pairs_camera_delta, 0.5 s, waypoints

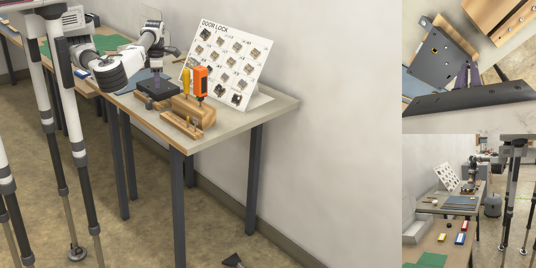R -174 -197 1714, 0 86 51, 12 51 -85, 8. Base. Camera 1691, 0 -86 -51

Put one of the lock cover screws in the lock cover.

position x=-2 y=+10 z=+13 rotation rx=+0.0 ry=-1.7 rz=-1.0 grip=-7 | base forward=+0 left=+0 turn_left=+0.0
